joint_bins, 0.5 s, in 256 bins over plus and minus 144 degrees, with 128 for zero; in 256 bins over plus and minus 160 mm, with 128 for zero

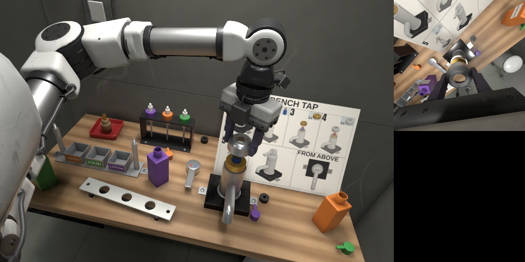R joints -16 106 77 103 71 98 117, 611 -296 193, 0 0 -100, -47 -88 0, 54. Torso joints 550. Base. Camera 169 -269 557, 77 13 -62, 22 -97 8

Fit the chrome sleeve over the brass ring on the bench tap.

128 127 129 129 129 127 128 102 128 128 128 128
